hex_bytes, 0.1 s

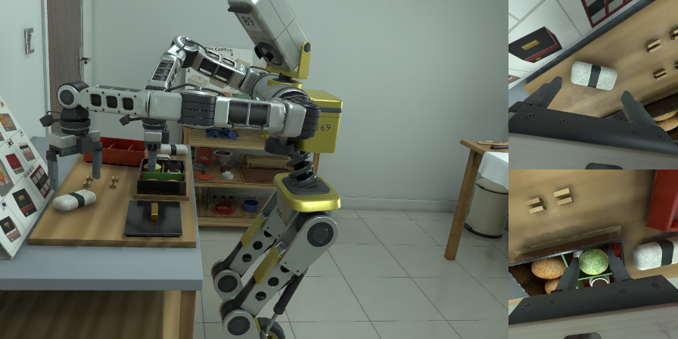R -254 478 1366, 0 100 0, -14 0 99, 49. L -396 445 1132, 0 100 0, 57 0 82, 110. Base. Camera 537, 3 32 95, 100 -10 0

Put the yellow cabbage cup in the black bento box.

80180081F8008008009AE80080080080080080000F800800800
